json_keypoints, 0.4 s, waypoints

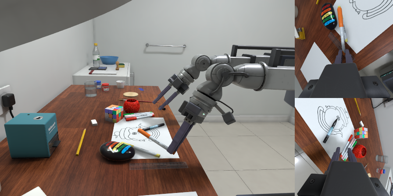R 756 -166 824, 67 1 -74, 64 -51 57, 25. L 753 116 794, 48 11 -87, -57 -71 -41, 9. Camera 872 568 1089, -9 -95 -31, -100 8 4
{"right": {"points": [675.8, -166.5, 913.2, 741.9, -154.1, 811.3, 770.5, -177.0, 836.9]}, "left": {"points": [694.5, 102.4, 898.3, 744.2, 105.4, 788.1, 761.0, 126.2, 800.2]}}

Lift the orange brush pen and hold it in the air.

{"right": {"points": [681.9, -167.6, 916.6, 748.8, -151.5, 815.8, 781.0, -159.0, 846.0]}, "left": {"points": [674.8, 51.9, 909.1, 739.7, 60.0, 807.5, 758.8, 71.4, 824.5]}}
